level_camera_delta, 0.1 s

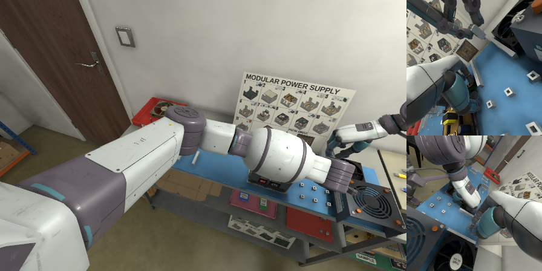R 502 549 392, -1 100 0, -95 -1 32, 0, tips 22 45 153, 24 75 155, 9 56 79. L 370 652 390, -25 95 17, -34 8 -94, 15, tips 24 -33 134, 26 -81 136, 9 -55 80. Base. Head 14 48. Camera 1517, 0 75 67, 100 0 0

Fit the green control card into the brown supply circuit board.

R500500500t501508498i501493498m500500500 L500495500500500500485t501497498i501506498m500500500 B500500500
